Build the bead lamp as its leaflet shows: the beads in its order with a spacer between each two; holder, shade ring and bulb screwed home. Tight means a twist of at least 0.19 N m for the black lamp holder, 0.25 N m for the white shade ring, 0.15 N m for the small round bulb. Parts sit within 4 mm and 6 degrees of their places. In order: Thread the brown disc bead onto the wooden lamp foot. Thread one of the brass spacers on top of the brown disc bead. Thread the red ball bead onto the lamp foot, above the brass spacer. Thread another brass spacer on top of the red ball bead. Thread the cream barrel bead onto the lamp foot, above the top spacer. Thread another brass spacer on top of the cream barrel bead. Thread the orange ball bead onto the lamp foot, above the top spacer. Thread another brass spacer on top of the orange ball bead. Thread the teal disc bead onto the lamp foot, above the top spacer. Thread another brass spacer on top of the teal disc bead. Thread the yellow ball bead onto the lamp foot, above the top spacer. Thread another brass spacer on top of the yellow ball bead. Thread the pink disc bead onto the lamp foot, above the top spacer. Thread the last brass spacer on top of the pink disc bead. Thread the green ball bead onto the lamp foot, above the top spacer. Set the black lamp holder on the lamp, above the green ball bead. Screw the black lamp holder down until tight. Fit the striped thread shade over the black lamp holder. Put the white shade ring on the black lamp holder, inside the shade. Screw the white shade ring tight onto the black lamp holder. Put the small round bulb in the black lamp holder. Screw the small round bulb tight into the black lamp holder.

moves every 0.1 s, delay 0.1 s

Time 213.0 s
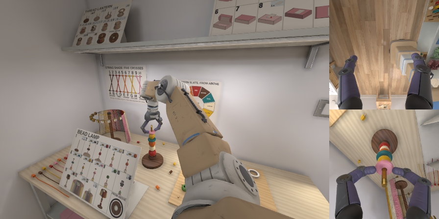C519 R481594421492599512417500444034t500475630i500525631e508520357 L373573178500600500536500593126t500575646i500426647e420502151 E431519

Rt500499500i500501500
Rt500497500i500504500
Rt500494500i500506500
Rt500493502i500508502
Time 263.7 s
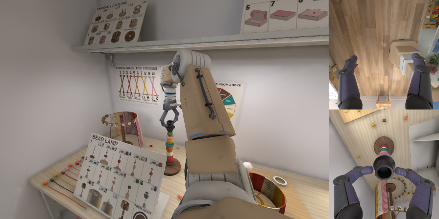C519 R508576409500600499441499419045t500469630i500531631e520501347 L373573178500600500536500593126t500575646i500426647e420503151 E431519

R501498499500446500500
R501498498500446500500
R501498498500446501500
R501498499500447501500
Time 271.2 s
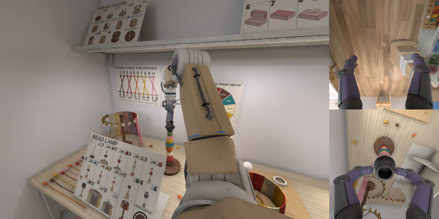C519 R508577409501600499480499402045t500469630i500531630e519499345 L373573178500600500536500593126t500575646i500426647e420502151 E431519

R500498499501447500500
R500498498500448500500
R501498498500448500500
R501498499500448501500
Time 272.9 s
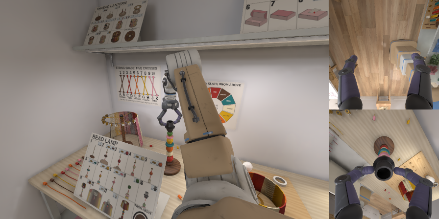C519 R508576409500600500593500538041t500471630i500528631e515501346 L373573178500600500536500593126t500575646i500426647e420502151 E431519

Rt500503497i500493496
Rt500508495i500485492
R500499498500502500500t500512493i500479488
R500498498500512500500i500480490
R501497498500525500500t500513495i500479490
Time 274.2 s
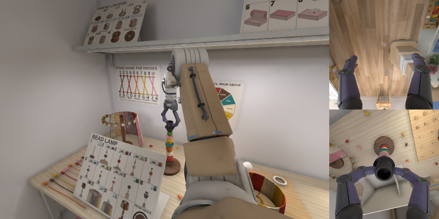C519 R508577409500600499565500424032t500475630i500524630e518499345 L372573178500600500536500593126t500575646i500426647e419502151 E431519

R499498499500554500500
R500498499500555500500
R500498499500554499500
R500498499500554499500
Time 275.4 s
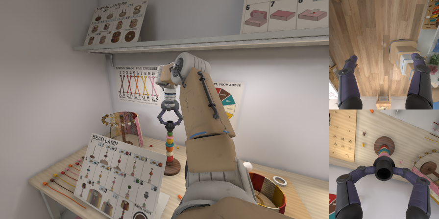C519 R507577409501600499403501525032t500475630i500523631e520504350 L372573178500600500536500593126t500575646i500426647e420503151 E431519

R502499499500554500500t500512494i500480490
R502499499500551500500
R502498499500533500500
R502498499
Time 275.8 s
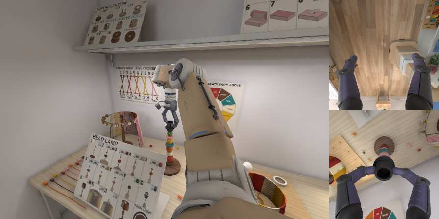C519 R507577409500600499443501582032t500475630i500523631e519508352 L373573178500600500536500593126t500575646i500426647e420503151 E431519

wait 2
Rt500506497i500489496
Rt500499500i500499500
R502498499501498500500t500498500i500502500
R502498499501495500500t500496501i500504500
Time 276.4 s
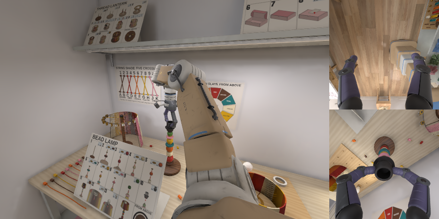C519 R507577409500600499460501592032t500475630i500524631e519509353 L373573178500600500536500593126t500575646i500426647e420502150 E431519

R502499499500488500500t500494500i500506499
R501499499500479500500i500506499
R500498498500466500500t500498499i500504499
R500498498500455500500i500501500
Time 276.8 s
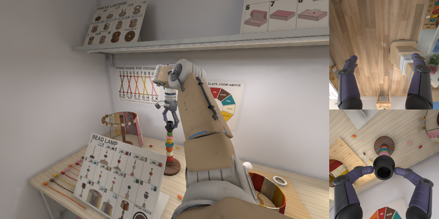C519 R507577409500600499445501584044t500468631i500529630e519508352 L373573178500600500536500593126t500575646i500426647e420503150 E431519

R501498498500450500500
R501498499500450501500
R501498499500450501500
R501498498501451500500
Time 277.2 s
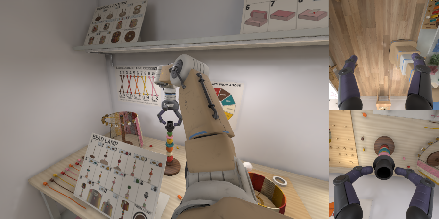C519 R507577409500600499407501536046t500468630i500531630e520505350 L373573178500600500536500593126t500575646i500426647e420503151 E431519

R501498498501451500500
R501498498500451500500
R500498499500451500500
R500498499500450501500
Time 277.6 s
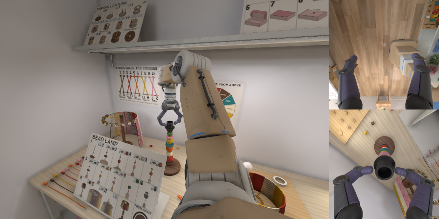C519 R508577409501600499411500455045t500468630i500531630e520502347 L372573178500600500536500593126t500575646i500426647e420503151 E431519

R501498498500451501500
R501498498500454500500
R501498498500471500500
hold
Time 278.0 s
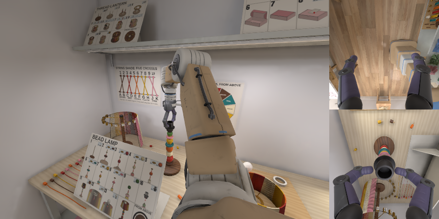C519 R507577409500600499456500410045t500468630i500531630e519500346 L373573178500600500536500593126t500575646i500426647e420503151 E431519

hold
hold
Rt500507500i500489500
hold
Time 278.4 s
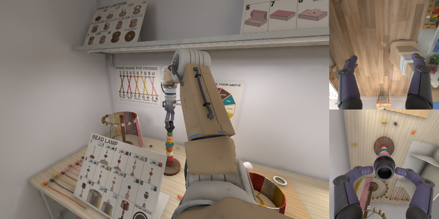C519 R508577409501600499472499404045t500469630i500530630e519500346 L373573178500600500536500593126t500575646i500426647e420503151 E431519

Rt500506500i500495500
Rt500501500i500501499
Rt500503498i500492496
Rt500508496i500483492
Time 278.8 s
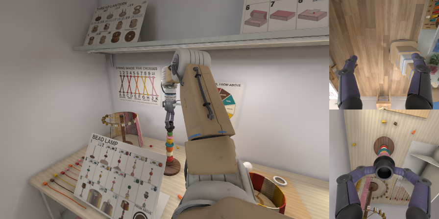C519 R508577409500600499472499404035t500474630i500526631e519500346 L373573178500600500536500593126t500575646i500426647e420503151 E431519

Rt500511495i500477489
Ri500479490
R501497500501506500500t500512495i500479490
R501498500501518500500
R501498499500529500500
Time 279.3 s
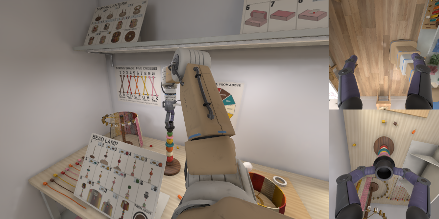C519 R508577409501600500469500405032t500475629i500524630e519500346 L373573178500600500536500593126t500575646i500426647e420503151 E431519

R501498499500537500500
R501498500500542500500
R501498500501543500500
R501498499501544500500
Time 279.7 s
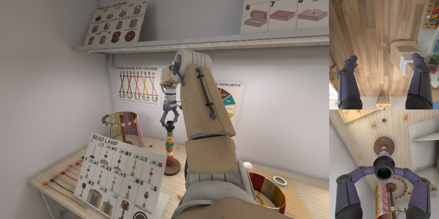C519 R508577409500600499427500432032t500476629i500524630e520501347 L373573178500600500536500593126t500575646i500426647e420503151 E431519

R501498499500544500500
R501498500500543500500
R501498499500543500500
R501498499500540500500
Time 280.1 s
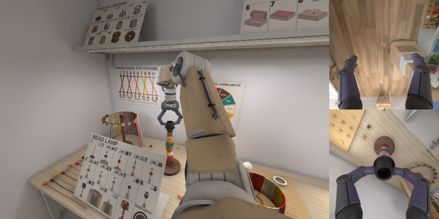C519 R508577409500600500400500490032t500475630i500524630e521503349 L373573178500600500536500593126t500575646i500426647e420503151 E431519

R501499499500535500500
R501499499500529500500
R501499499500523500500
R501499499500520500500
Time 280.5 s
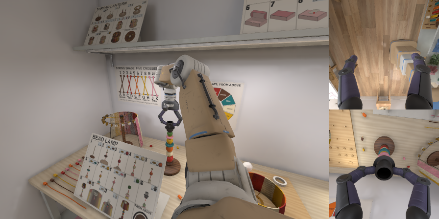C519 R507577409500600499407500536032t500475630i500524630e520506351 L373573178500600500536500593126t500575646i500426647e420503151 E431519

R501499499500518500500
R501499499500519500500
R501499499500519500500
R501499499500518500500e498501500
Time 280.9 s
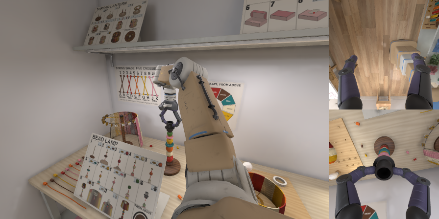C519 R507577409500600499424501565032t500475630i500524630e519507352 L373573178500600500536500593126t500575646i500426647e420503151 E431519

R501499499501518500500
R501499499501519500500
R501499499500519500500
R501499499500516500500
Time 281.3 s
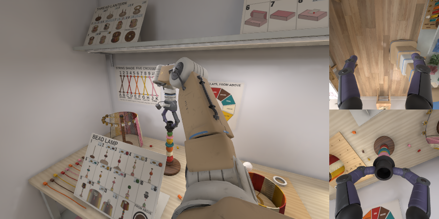C519 R507577410500600500443500582032t500475630i500523630e520507352 L373573178500600500536500593126t500575646i500426647e420503151 E431519

R501499498500493500500
hold
R500498498
hold
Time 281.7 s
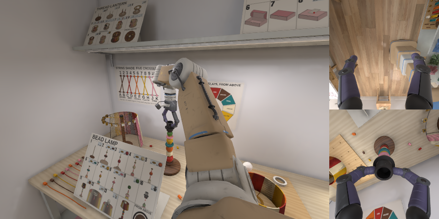C519 R507577409500600500444501583032t500475630i500523630e519507352 L373573178500600500536500593126t500575646i500426647e420503151 E431519

hold
R501499498501504501500
R501499498501507501500
R501498498501505500500
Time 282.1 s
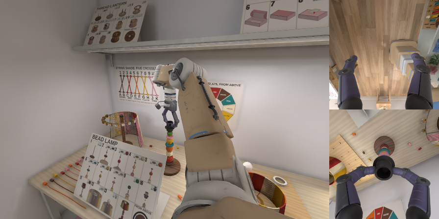C519 R507577409500600500446500584032t500475630i500523630e520507352 L373573178500600500536500593126t500575646i500426647e420503151 E431519

hold
hold
hold
hold
R500498498500502500500
